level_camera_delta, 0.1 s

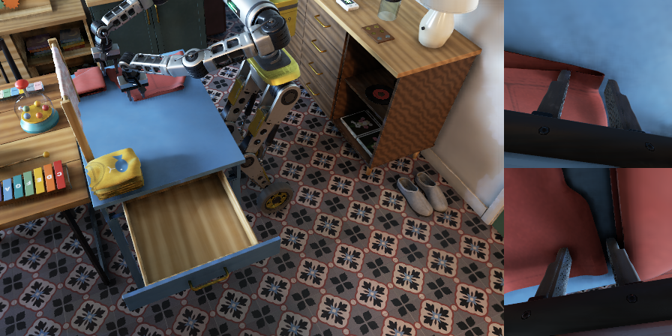R -632 1153 1560, -5 100 -2, -92 -5 -39, 44. L -484 1153 1388, -9 97 21, -92 0 -40, 43. Base. Camera 1949, 0 76 65, 100 0 0

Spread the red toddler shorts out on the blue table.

R500504500500500500501 L500501500500500500501 B500500500
